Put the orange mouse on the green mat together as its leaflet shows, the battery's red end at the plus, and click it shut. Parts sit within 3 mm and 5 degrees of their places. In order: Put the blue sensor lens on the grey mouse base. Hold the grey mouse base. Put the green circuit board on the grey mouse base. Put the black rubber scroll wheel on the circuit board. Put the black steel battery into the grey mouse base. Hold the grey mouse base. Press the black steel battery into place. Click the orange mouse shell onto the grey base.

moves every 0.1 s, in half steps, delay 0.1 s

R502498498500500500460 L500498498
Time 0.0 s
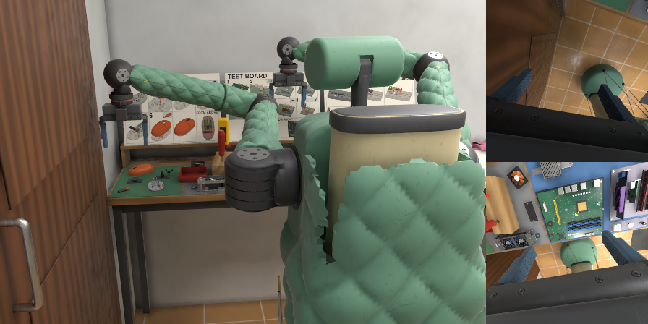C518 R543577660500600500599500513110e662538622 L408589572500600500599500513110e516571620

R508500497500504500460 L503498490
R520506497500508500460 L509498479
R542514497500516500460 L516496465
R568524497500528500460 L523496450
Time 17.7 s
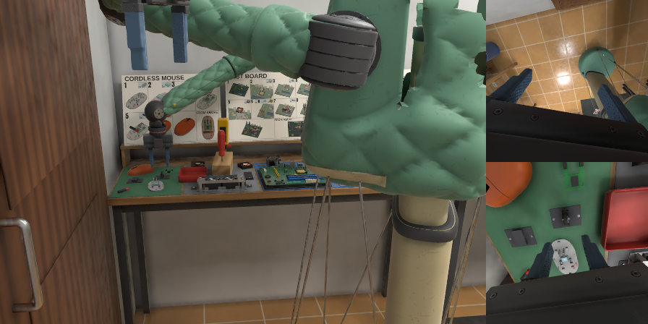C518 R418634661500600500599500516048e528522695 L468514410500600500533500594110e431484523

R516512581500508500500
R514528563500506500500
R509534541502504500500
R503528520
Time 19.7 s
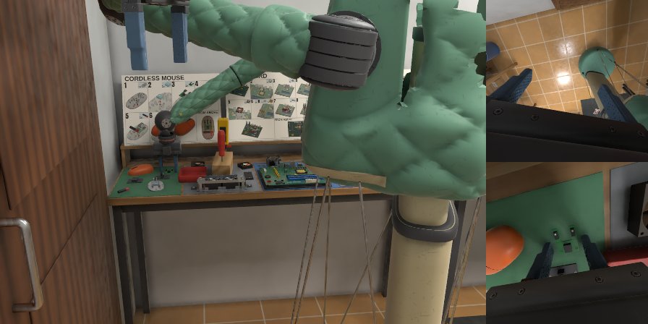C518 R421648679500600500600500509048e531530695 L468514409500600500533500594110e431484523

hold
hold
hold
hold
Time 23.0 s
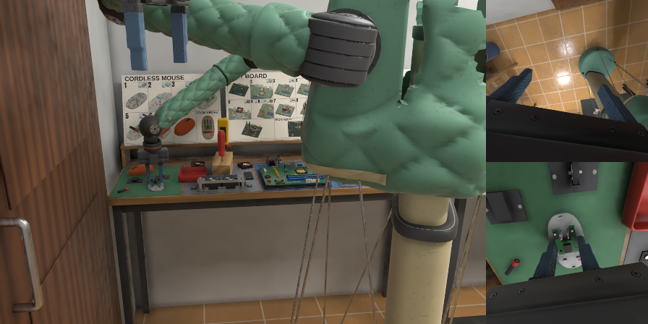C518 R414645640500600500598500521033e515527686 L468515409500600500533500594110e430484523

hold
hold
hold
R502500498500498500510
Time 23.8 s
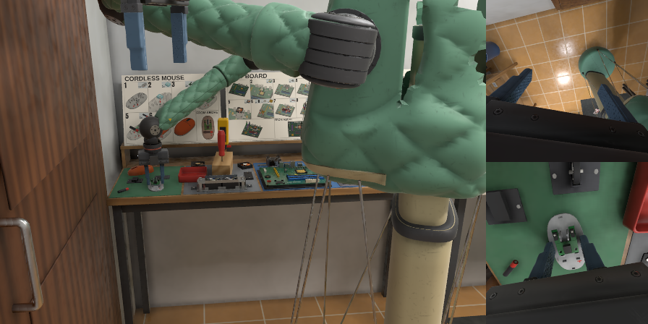C518 R414646640500600500597500522042e515528686 L468514410500600500533500594110e431484524

R502482498
R502466500502502500480
R503446514502504500500
R504438534500506500500
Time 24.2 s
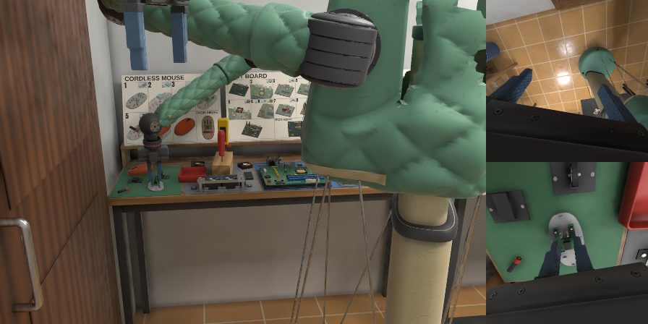C518 R414641641500600501598500521022e516526687 L468514410500600500533500594110e430484523

R508454560500510500500
R509478578500512500500
R510498582500514500500e517506509
R509508570500512500500e508508503
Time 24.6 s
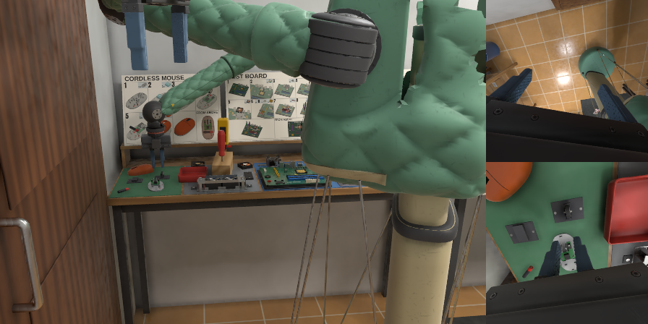C518 R416634655500600501599500514022e523522692 L468514410500600500533500594110e431484524

R505516544500508500500
R503520516
R502514502
hold
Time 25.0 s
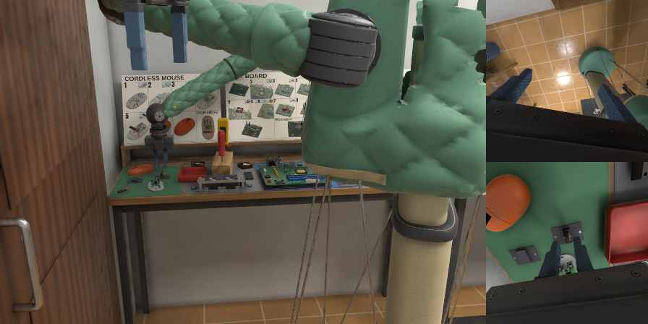C518 R416638664500600500600500509022e526523693 L468514410500600500533500594110e430484523

hold
hold
R504504498
R504512498
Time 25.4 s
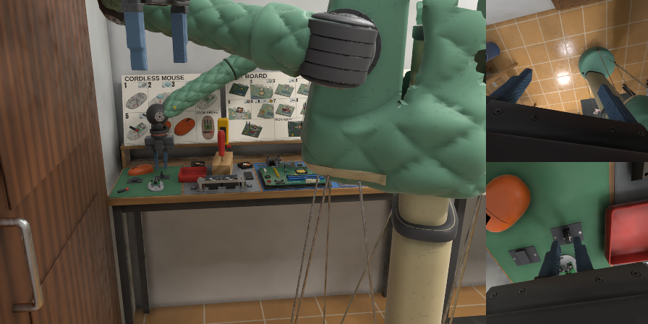C518 R417638664500600500600500509022e526524693 L468514410500600500533500594110e430484523

R504516498
R502516498
R502512498
R502506498
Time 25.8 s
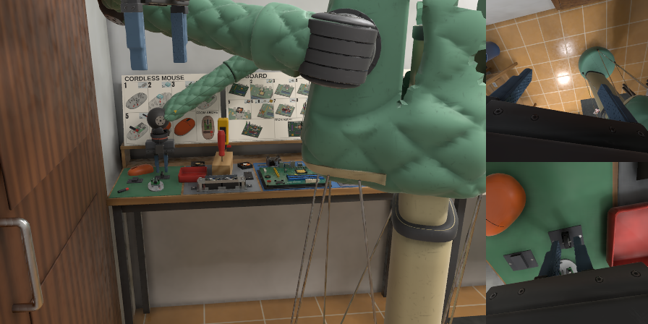C518 R417643664500600500600500509022e525526693 L468514410500600500533500594110e430484523

hold
hold
R502496498500502500478
hold
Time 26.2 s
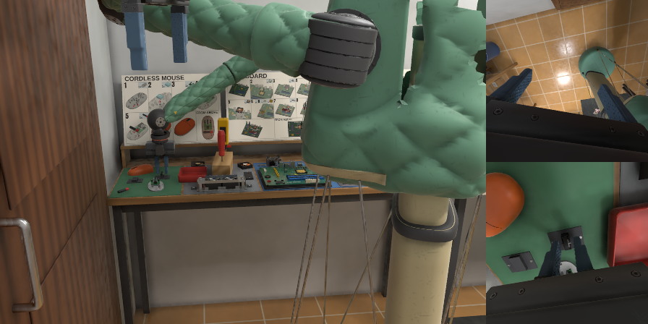C518 R417643664500600500600500509022e525526692 L468514410500600500533500594110e430484523

hold
hold
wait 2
R500484498
R500468496
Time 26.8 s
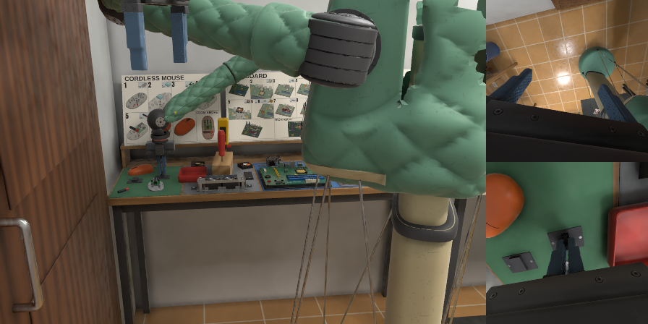C518 R417644664500600500600500508006e525526692 L468514410500600500533500594110e430484523

R499446488500498500500
R498434474500494500500
R495446450502490500500e473480488
R489470429502486500500e458490479
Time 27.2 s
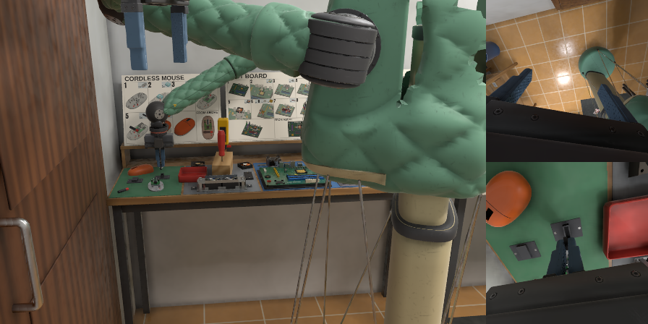C518 R416634661500600500600500510006e526522694 L468514410500600500533500594110e430484523

R487498425500484498500e452510473
R487516435500486498500e452522471
R493524460500492500500e462522477
R499522484
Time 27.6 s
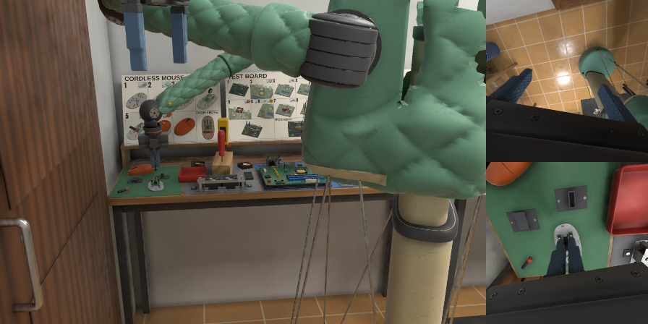C518 R414633647501600501598499521006e519521690 L468514409500600500533500594110e430484523

R504512498
hold
hold
hold
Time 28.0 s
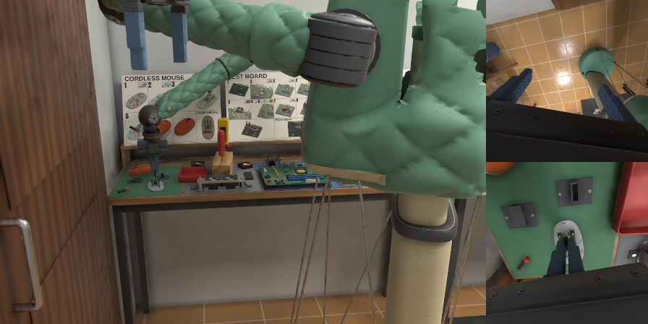C518 R413636645500600500598500522006e518522689 L468514410500600500533500594110e431484524

R500498496
hold
hold
R502498496
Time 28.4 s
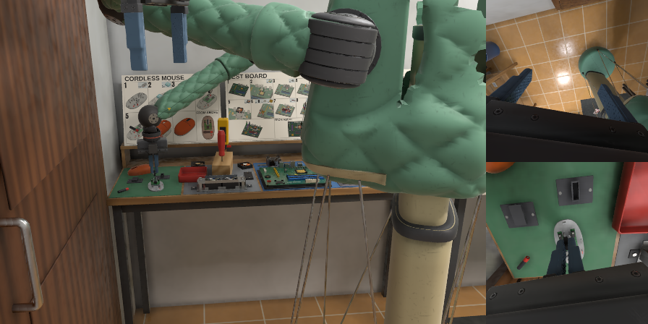C518 R413636645500600501598500522006e517523689 L468514409500600500533500594110e430484523

R502498496
hold
hold
R500500498
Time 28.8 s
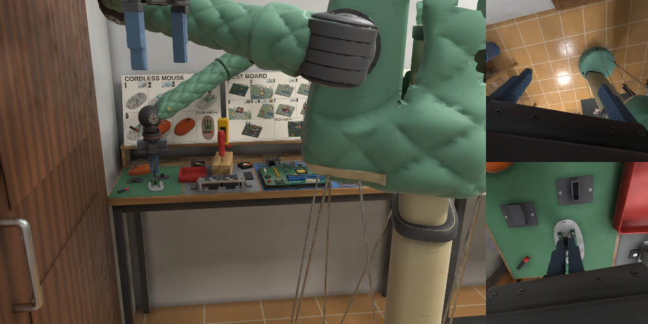C518 R413637645500600500598500522006e517523689 L468514410500600500533500594110e430484523

R502502500
R502506500
R502508498
R502510498
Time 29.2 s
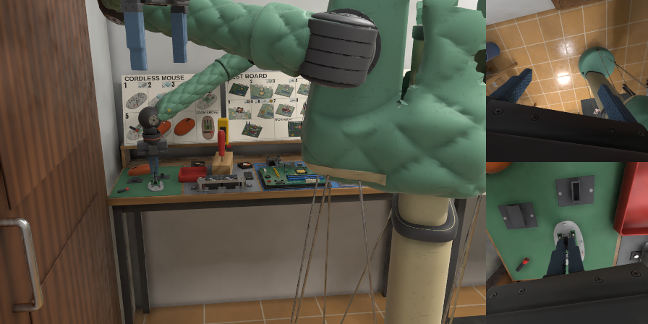C518 R413639645500600500598500522006e517524688 L468514410500600500533500594110e430484523

R502508498
R502508498
R500508498
R502506498
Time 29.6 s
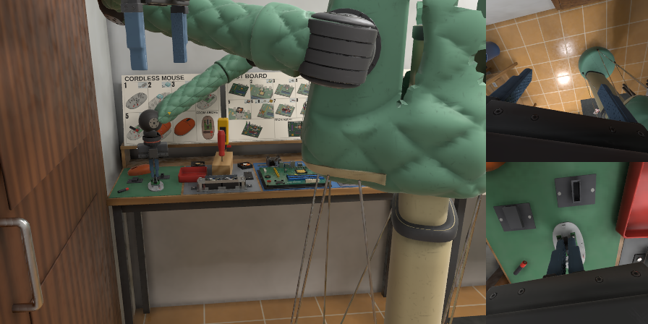C518 R413641645500600500598500522006e517525688 L468514410500600500533500594110e430484523

R502504498
R502502498
hold
hold
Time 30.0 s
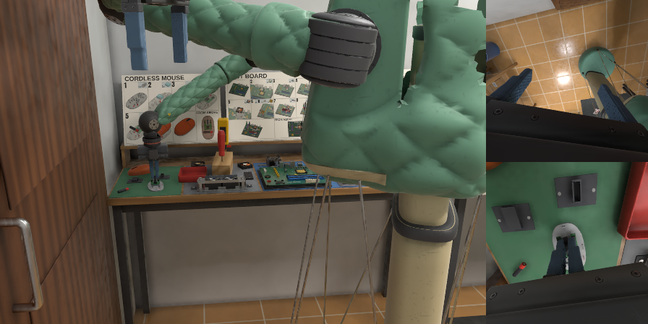C518 R413642645500600501598500522006e516526688 L468514409500600500533500594110e430484523

R502498498
R502496498498500500510
hold
hold
hold
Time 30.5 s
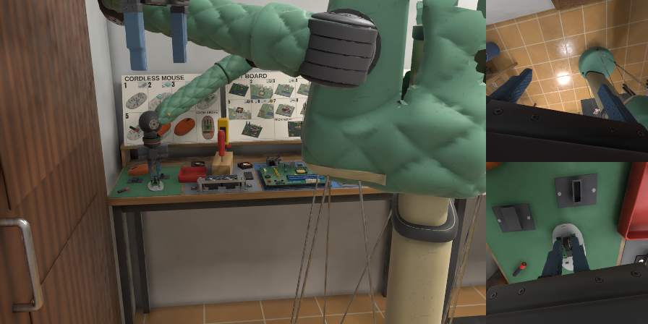C518 R413642645500600500598500522016e517526688 L468514410500600500533500594110e431484524

R502492496
R502482498
R498472496502498502540
R485464485504488502540
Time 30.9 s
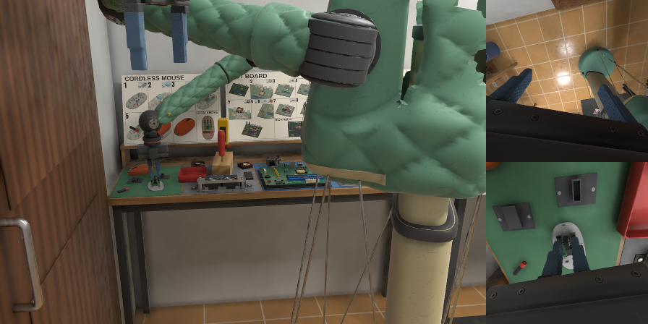C518 R413640645500600500598500522016e517525688 L468514410500600500533500594110e430484523

R468462472506476502540
R451472461510468503539
R441486456512462505500e431498453
R434496450512456505500e422504443
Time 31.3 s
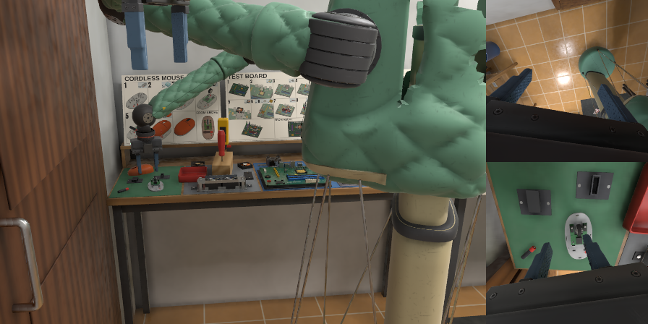C518 R406634640498600504593501537058e511522685 L468514410500600500533500594110e430484523

R428498447511452507500
R432510449511456507500
R443526456509462507500
R466530472504476506500
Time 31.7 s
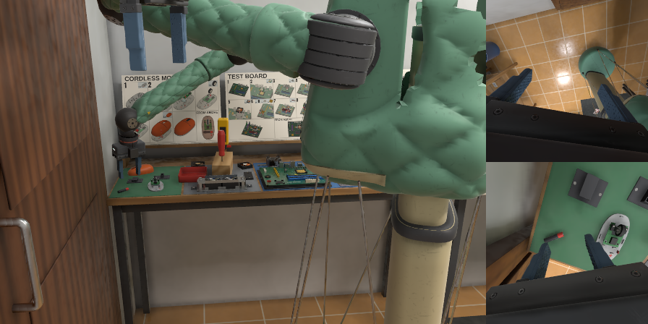C518 R391635629491599511575500566058e498522674 L468514409500600500533500594110e431484524

R489526489
R502514498
R502502500
hold
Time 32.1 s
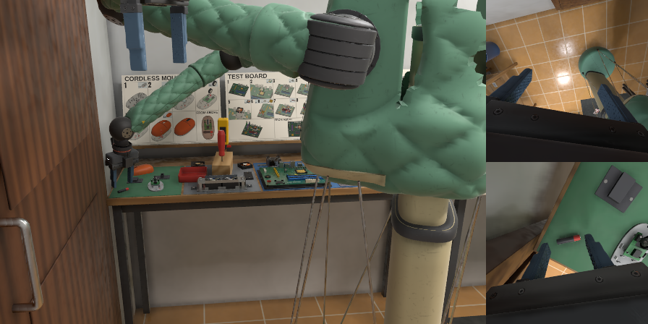C518 R386641626488599511568500574058e494526670 L468514409500600500533500594110e431484524

hold
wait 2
R504496498
hold
hold
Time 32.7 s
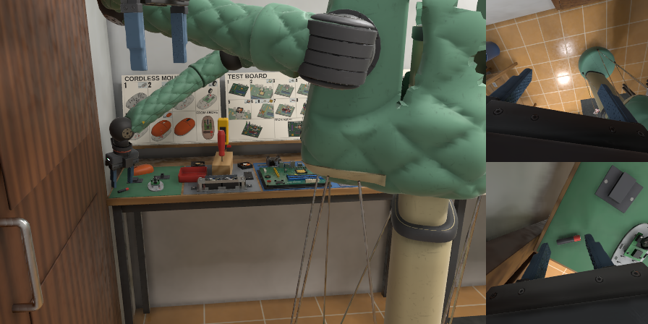C518 R386641626487599511568500574058e494526670 L468514409500600500533500594110e431484523

R502496500
hold
hold
R504504498502500500500
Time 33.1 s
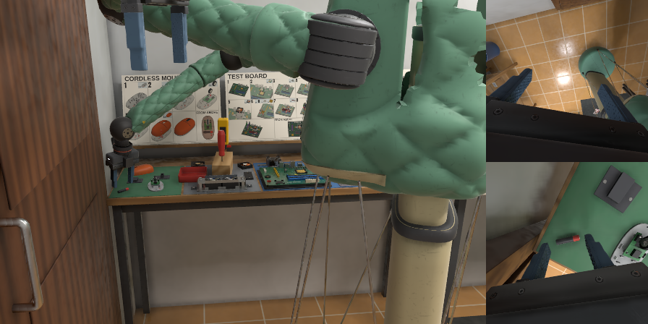C518 R386641626487599511568500574058e494526670 L468514409500600500533500594110e431484523

R504512500
R504516500
R504516498
R504512498
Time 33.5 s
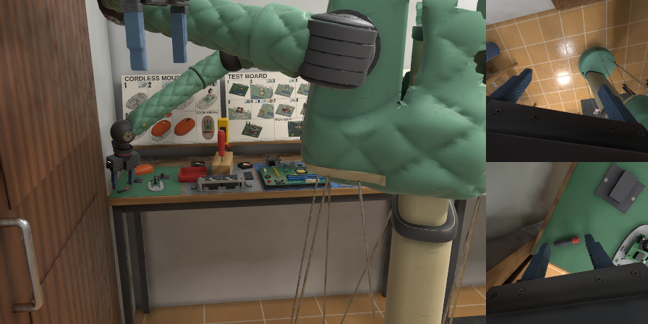C518 R387644626487598512568500574058e493527670 L468514409500600500533500594110e431484524

R502508498
hold
hold
R502496498500500502478
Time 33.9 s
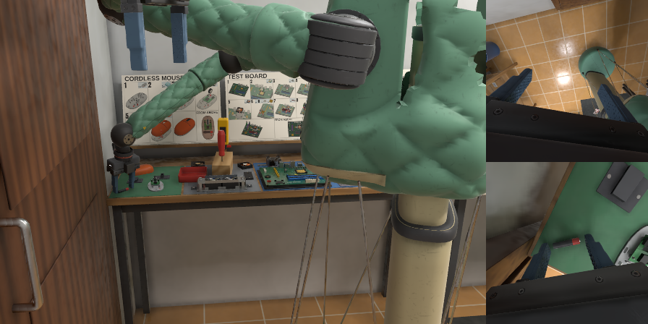C518 R387646626488598512568500574058e493529669 L468514409500600500533500594110e431484524

R502496498
hold
hold
hold
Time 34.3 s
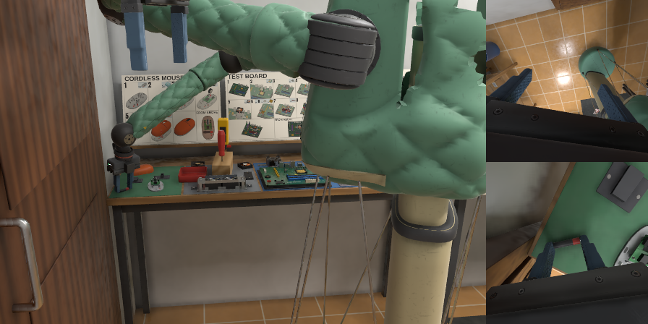C518 R387646626487598512568500574044e493529670 L468514409500600500533500594110e431484523

hold
R502484498
R504470500
R512450501500506498500
R528438504498516496500e509472511
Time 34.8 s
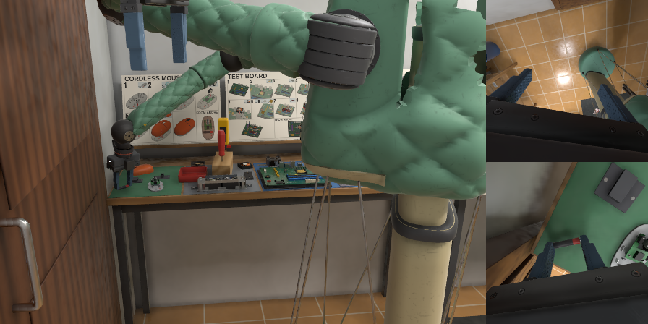C518 R388641626487598512569500572044e495526671 L468514410500600500533500594110e431484523

R557442512493532492500
R582458520489546491500
R592480524485552491500
R590500522485552491500
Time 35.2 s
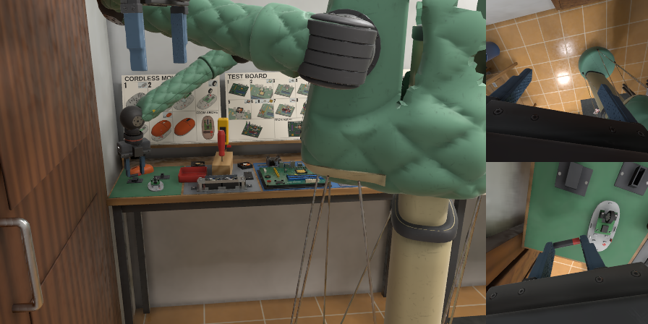C518 R401632629494599509585500552044e502520678 L468514409500600500533500594110e431484523

R577522519487546493500
R557536512492534497500
R532536506496520498500
R512526497e489520491
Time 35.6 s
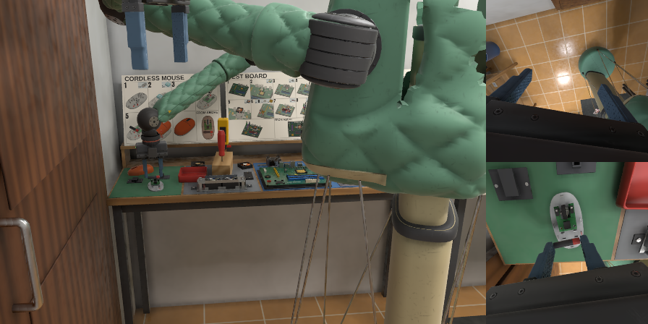C518 R415638633500600501597500524044e514524687 L468514410500600500533500594110e431484523

R502512496e485510489
R502502498500500500500
hold
hold
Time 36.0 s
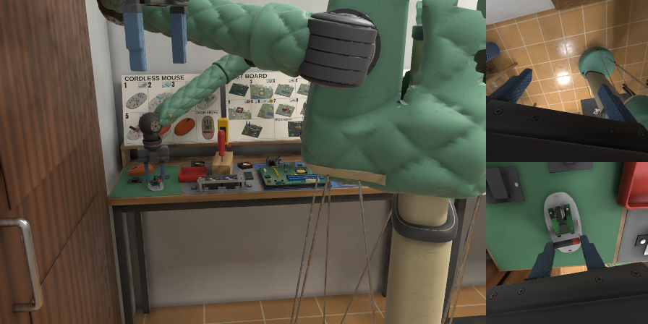C518 R416641633500600501597500523044e514525686 L468514409500600500533500594110e430484523

R502502498
R502506496
R502510496
R500510496
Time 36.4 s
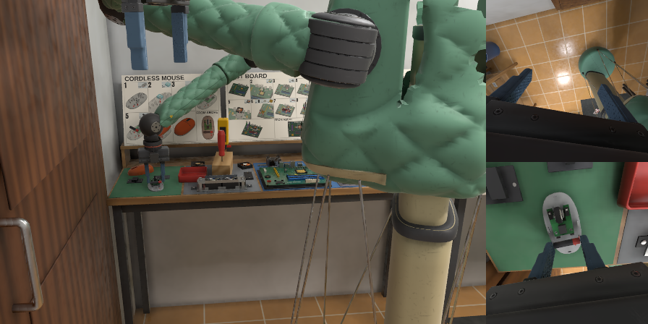C518 R416642633500600501597500523044e514526686 L468514410500600500533500594110e431484524

R500510496498498500500
R502508498
R502510498
R502512498
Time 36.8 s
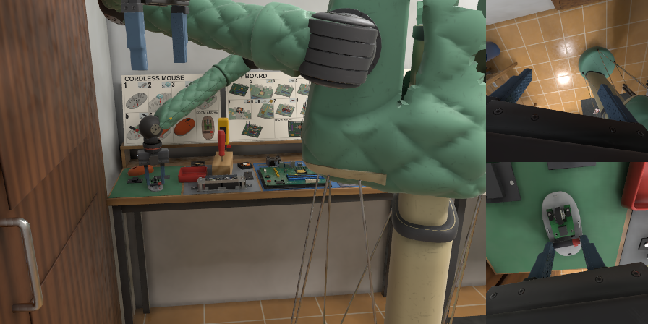C518 R416644633500600500597500524044e514527686 L468514409500600500533500594110e431484524

R502512498
R502506498
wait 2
R502502500
R502496500
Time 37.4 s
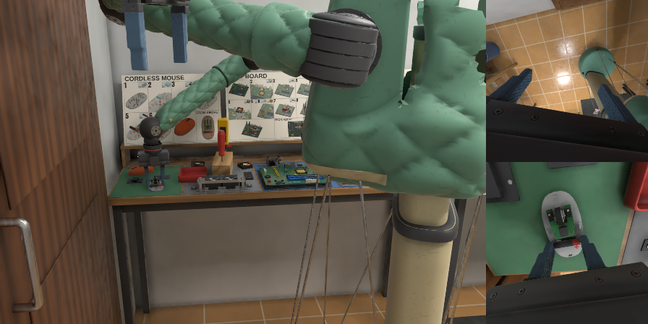C518 R416645633500600499597500524044e514528686 L468514410500600500533500594110e431484524

hold
R504494498
hold
hold
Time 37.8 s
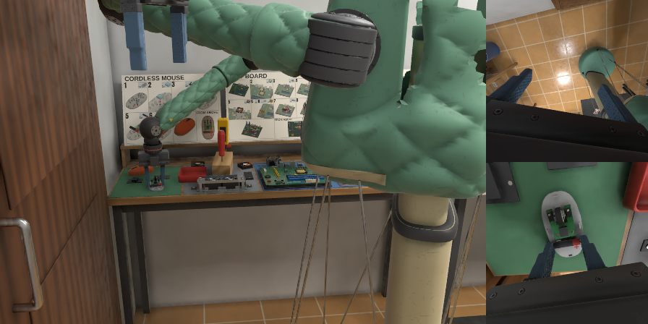C518 R416645633500600499597500524044e514528686 L468514410500600500533500594110e431484524

hold
hold
R500496496
hold
hold
